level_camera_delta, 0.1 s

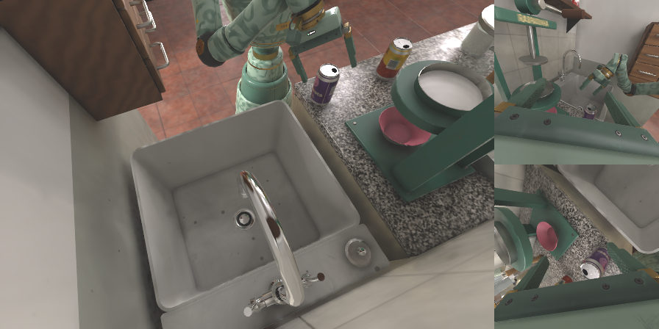R 181 406 475, 47 84 -27, -83 52 19, 110. L 421 224 623, -64 11 -76, -75 11 65, 110. Camera 934, -4 89 46, 100 5 0

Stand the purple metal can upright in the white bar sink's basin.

R506498507491486507500 L500500500
